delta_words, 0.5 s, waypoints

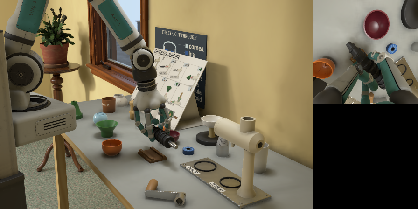R -8 451 1226, 15 98 8, 45 1 -89, 56, tips 0 28 100, 22 -7 150, 25 33 153, -24 30 153, -21 -7 149. Base. Camera 532, 0 28 96, 100 0 0

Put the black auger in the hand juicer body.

R right 113 up 83 near 48 tipaway 3 ccw 2 tipright 9 close 15t500500500i488503495m492495499r509495498l511504495
